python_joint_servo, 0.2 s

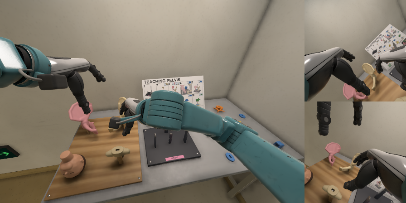R joints 77 17 -59 127 31 -97 85, 480 34 251, 17 43 -89, 98 5 21, 70, tips 15 4 124, 24 89 126, 6 90 125. L joints 94 34 -44 129 55 -103 61, 492 103 372, 31 -15 -94, -91 22 -34, 96, tips 15 12 123, 21 -106 124, 4 -106 125. Torso joints 225. Base. Head -10 35. Camera 190 -15 533, 81 -14 -57, -17 -98 0
right.servo_j([1.339, 0.302, -1.021, 2.222, 0.546, -1.693, 1.492])
right.gripper.move(0.070)
right.move_thumb(0.015, 0.004, 0.124)
right.move_index(0.024, 0.089, 0.126)
right.move_middle(0.006, 0.090, 0.125)
left.servo_j([1.641, 0.588, -0.768, 2.252, 0.965, -1.804, 1.060])
left.gripper.move(0.096)
left.move_thumb(0.015, 0.012, 0.123)
left.move_index(0.021, -0.106, 0.124)
left.move_middle(0.004, -0.106, 0.125)
torso.move(0.225)
base.move(0.000, 0.000, 0.000)
head.move(-0.175, 0.610)

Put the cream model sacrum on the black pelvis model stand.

right.servo_j([1.278, 0.268, -1.085, 2.236, 0.474, -1.732, 1.574])
left.servo_j([1.675, 0.582, -0.823, 2.250, 0.972, -1.817, 1.069])
head.move(-0.176, 0.611)
